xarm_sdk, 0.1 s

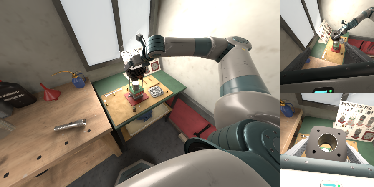R 652 -228 309, 70 12 -70, 17 -99 0, 118. L 489 202 650, 47 -71 -53, -84 -55 -1, 128. Base. Head -24 47. Camera 130 -34 643, 62 -28 -73, -41 -91 0
right.set_servo_cartesian([651.5, -228.0, 308.8, 179.8, -45.4, 9.7])
right.set_gripper_position(783)
left.set_servo_cartesian([488.6, 201.7, 649.8, -179.3, -58.3, -57.3])
left.set_gripper_position(850)
base.move(0.0, 0.0, 0.0)
head.move(-24.5, 46.8)

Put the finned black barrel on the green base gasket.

right.set_servo_cartesian([649.5, -227.8, 292.8, 179.8, -45.6, 9.8])
right.set_gripper_position(665)
left.set_servo_cartesian([487.7, 202.2, 650.1, -179.2, -58.3, -57.5])
base.move(0.1, 0.0, 0.0)
